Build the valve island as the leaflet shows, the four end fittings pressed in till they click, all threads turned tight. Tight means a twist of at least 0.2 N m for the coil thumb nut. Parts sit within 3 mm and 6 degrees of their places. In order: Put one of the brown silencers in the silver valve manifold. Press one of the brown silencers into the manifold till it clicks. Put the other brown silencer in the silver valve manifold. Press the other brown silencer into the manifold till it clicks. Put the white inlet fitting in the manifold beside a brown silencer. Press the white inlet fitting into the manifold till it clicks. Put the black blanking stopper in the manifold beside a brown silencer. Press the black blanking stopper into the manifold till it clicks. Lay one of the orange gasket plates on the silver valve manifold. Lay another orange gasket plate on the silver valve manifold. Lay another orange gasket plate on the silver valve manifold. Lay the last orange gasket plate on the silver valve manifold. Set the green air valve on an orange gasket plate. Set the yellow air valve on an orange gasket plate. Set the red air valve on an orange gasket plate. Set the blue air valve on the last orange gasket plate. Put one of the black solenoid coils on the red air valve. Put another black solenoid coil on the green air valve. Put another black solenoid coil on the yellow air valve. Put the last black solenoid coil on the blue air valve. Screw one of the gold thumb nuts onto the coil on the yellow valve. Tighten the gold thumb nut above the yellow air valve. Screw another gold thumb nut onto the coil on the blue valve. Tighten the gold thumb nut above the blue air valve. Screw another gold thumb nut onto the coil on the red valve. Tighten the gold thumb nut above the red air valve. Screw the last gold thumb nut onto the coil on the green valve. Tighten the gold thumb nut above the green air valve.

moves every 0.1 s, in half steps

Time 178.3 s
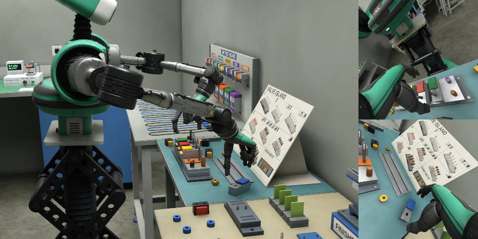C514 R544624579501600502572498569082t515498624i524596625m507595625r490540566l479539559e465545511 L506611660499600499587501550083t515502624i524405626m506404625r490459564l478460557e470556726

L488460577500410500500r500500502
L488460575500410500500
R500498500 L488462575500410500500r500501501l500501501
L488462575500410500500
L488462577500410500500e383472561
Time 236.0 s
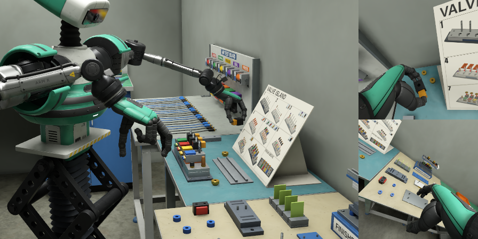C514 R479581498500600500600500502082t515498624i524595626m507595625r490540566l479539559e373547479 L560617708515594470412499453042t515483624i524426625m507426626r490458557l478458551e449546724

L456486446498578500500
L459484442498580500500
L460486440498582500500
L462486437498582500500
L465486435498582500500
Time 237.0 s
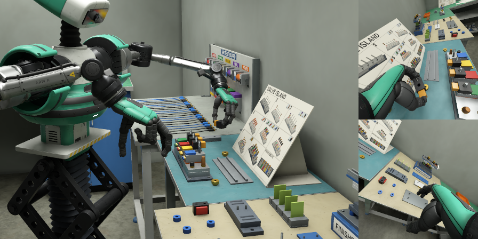C514 R479581498500600500600500502082t515498624i524595626m507595625r490540566l479539559e373547479 L539611676472594480442500581042t515483624i523426625m507426626r490458556l478458551e460548721

L475488427500580500500
L475488427500580500500
L475488427500580500500
L473490427500578502500e573488454
L473490427502578502500
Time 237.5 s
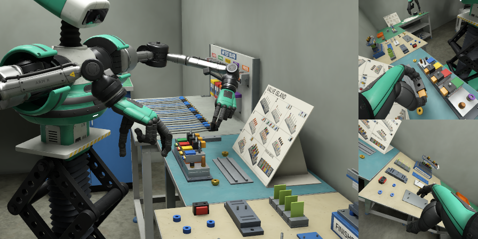C514 R479581498500600500600500502082t515498624i524595626m507595625r490540566l479539559e373547479 L531608658466594503508500600042t515483624i523426625m507426626r489458556l478458551e478547712

L473488427502578500500
L469490426500580500500
L469488426500578500500
L468488428500578502500
L468488428500578500500e554488428
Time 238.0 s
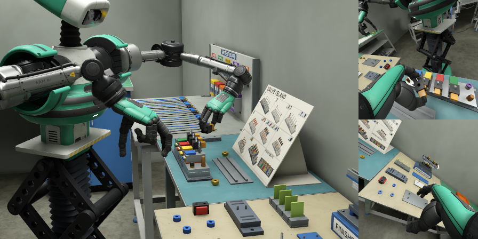C514 R479581498500600500600500502082t515498624i524595626m507595625r490540566l479539559e373547479 L524605641476594524570500572042t515483624i523426625m507426626r489458556l478458551e493545696

L470490430500578500500e549484425
L471490433500574500500
L473496443500562502500
L480510461500544500500
L488516479500526500500
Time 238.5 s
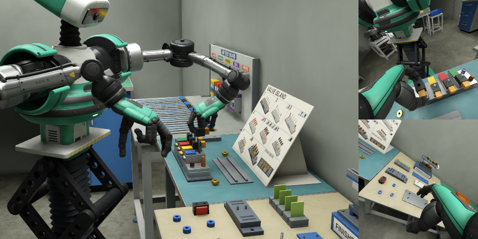C514 R479581498500600500600500502082t515498624i524595626m507595625r490540566l479539559e373547479 L518605627493594533598500522042t515483624i523426625m507426626r489458556l478458551e503543680

hold
L500502498
hold
hold
hold
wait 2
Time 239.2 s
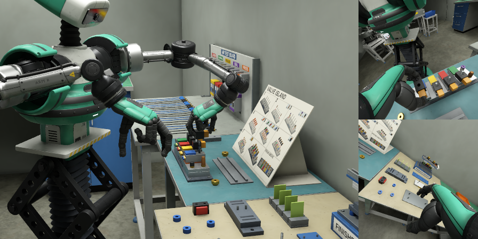C514 R479581498500600500600500502082t515498624i524595626m507595625r490540566l479539559e373547479 L518606626494594534598500517042t515483624i523426625m507426626r489458556l478458551e504544678

L499506504500502500500
L499512506498504502500
L499516504
L502514502
L500514500
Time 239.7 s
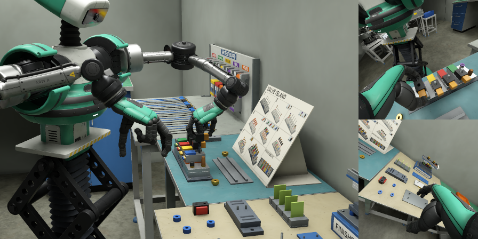C514 R479581498500600500600500502082t515498624i524595626m507595625r490540566l479539559e373547479 L518609627494594533599501516042t515483624i523426625m507426626r489458556l478458551e503545678

L500514500
L502516502495500503500
L505518507491500506500
L505522507491500504500
L501524504e503504497
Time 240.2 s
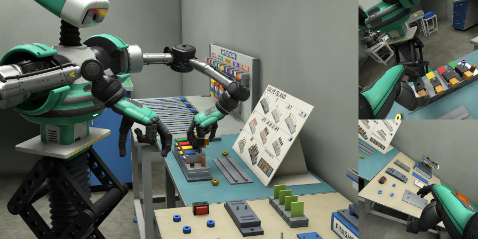C514 R479581498500600500600500502082t515498624i524595626m507595625r490540566l479539559e373547479 L518614627491596528599505515042t514483624i523426625m507426626r489458556l478458551e503547679

L498526500505500497500
L497524495509500494500
L497522495509500494500
L498518498
L498514500
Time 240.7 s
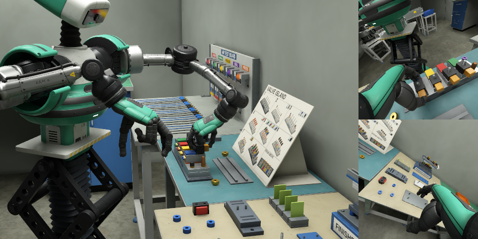C514 R479581498500600500600500502082t515498624i524595626m507595625r490540566l479539559e373547479 L518619626494594533599501516042t514483624i523426625m507426626r489458556l478458551e504548676

L498512500
hold
L500504500
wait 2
L500504502t501485498i499507499m500508498
Lt499500500i500501500m500501500
Lt500501500i500499500m500499500
Lt500501500i500498500m500498500
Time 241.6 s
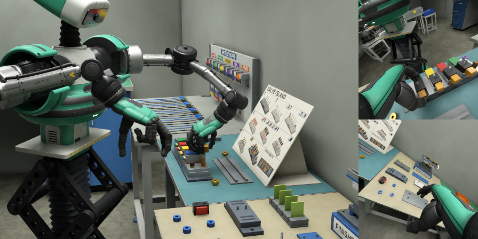C514 R479581498500600500600500502082t515498624i524595626m507595625r490540566l479539559e373547479 L518620626494594533599501516046t515486624i524424625m507425625r489458556l478458551e504549676

Lt500501500i500498500m500497500
Lt500502500i500497500m500496501
Lt500506500i500493500m499490501r500500503l501502502
Lt500504500i500494500m499489501r500501504l500501503
Lt500502500m499489500r501503505l501502506
Lm499491500r500501505l500501503
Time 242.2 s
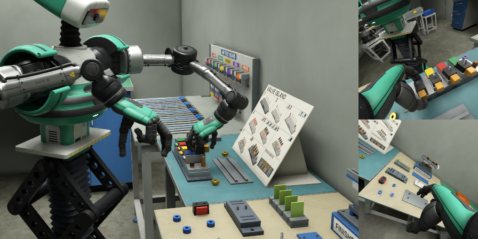C514 R479581498500600500600500502082t515498624i524595626m507595625r490540566l479539559e373547479 L518620626494594533599501516058t515490624i524417625m506418625r490459560l478460554e504549676

Lt500499500r500500504
Lr500499503l500500502
Lm500498501r500500502
Lm500499501r500500502
L500494500l501500502
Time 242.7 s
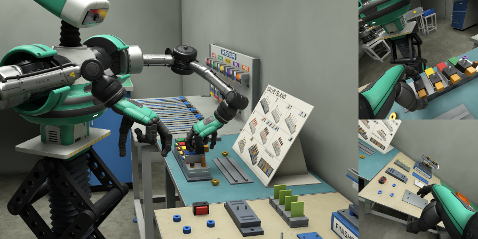C514 R479581498500600500600500502082t515498624i524595626m507595625r490540566l479539559e373547479 L518620626494594533599501516059t515490624i524417625m506414625r490460565l478460558e504549676

L500484502m500500501
L500474502m500502501
L498472500m500503500l500501501
L498478498m500503500
L500488500
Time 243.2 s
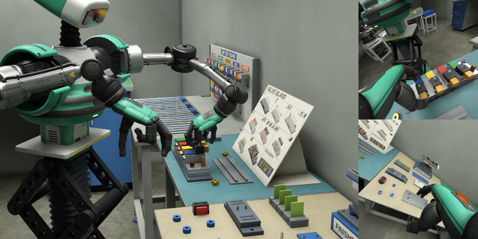C514 R479581498500600500600500502082t515498624i524595626m507595625r490540566l479539559e373547479 L518615626494594533599500516058t515490624i524417625m506416626r490460566l478461560e504547677

hold
hold
hold
L502480509500492500500t500495500i500505500m500506500
L507464524498480500500t500489500i500511500m500512500
L517466555496452499500t500488500i500512500m500512500e469486567
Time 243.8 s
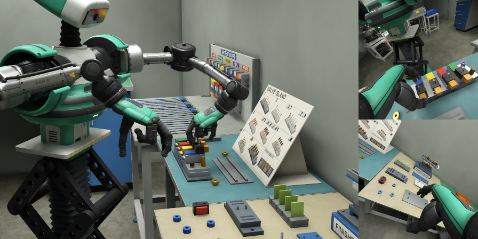C514 R479581498500600500600500502082t515498624i524595626m507595625r490540566l479539559e373547479 L518612628492594532598500521048t515485625i524422626m506422626r490460566l478461560e503546681

L525484585496426499500t500494500i500503500m500503499l501500499e449494593
L531496605497410497500t502476494i499511497m500511496r500500498l501499498e430500608
L533498611495406497500t500498500i500502500m500501500r500501500l501500500e421504604
L531498611495406495500t501490498i499508499m500507499r500500499l500500499e414504594
L530500609497406495500t499510502i501497501m500496502r500500501l500500501e411504583
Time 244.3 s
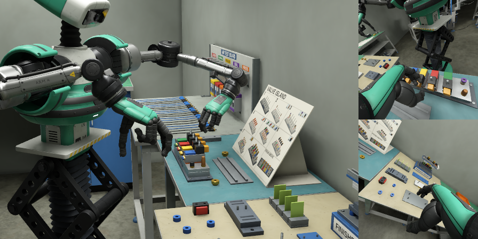C514 R479581498500600500600500502082t515498624i524595626m507595625r490540566l479539559e373547479 L524610649477596518565501576022t516469623i523432625m506432624r490460565l479461559e486546705

L528498608499406496500
L528500608499406496500
L528500610499406494500
L526500608502406492500
L526500608503406495500
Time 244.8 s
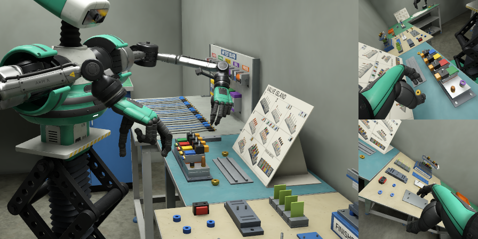C514 R479581498500600500600500502082t515498624i524595626m507595625r490540566l479539559e373547479 L532609675475597496488501599031t515476624i524430625m506430625r490460566l479461560e463548720

L526500608503406495500
L526498606503406495500
L527498604505406495500
L536498598507408495500e447500509
L551500589509410496500e471498504
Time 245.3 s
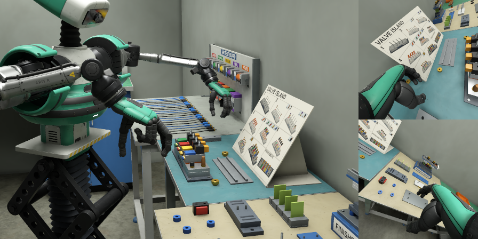C514 R479581498501600500600499502082t515498624i524595626m507595625r490540566l479539559e373547479 L541609704490598483414500551032t515477624i524430625m506430625r490460566l479461560e444548725

L580500556513422495500
L604500520517440496500
L619500480519466496500
L618506456519486498500
L604524446517498497500
